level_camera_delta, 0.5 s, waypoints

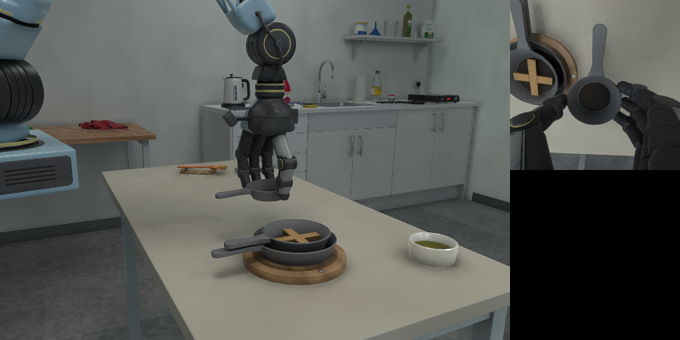R 30 223 868, 0 100 1, -45 -1 89, 91, tips 0 -59 176, 30 46 178, 0 55 178, -30 45 178. Camera 336, 0 22 98, 100 -1 0

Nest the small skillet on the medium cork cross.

R539505384499499500486t500521499i500487499m500489500r500488499
